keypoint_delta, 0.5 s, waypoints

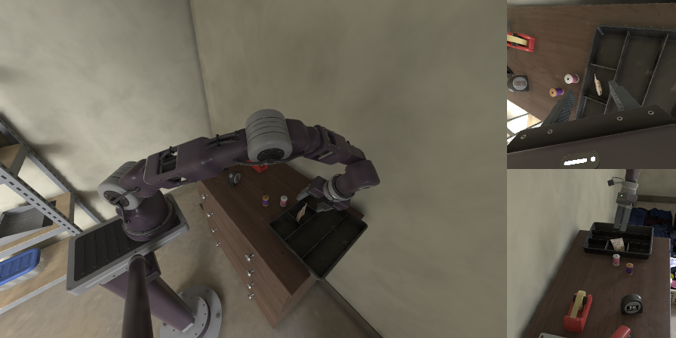R 203 480 392, -16 88 44, 86 34 -37, 70. Camera 597, 0 64 77, 100 0 0

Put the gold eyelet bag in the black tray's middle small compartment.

R500462500466487514534513486
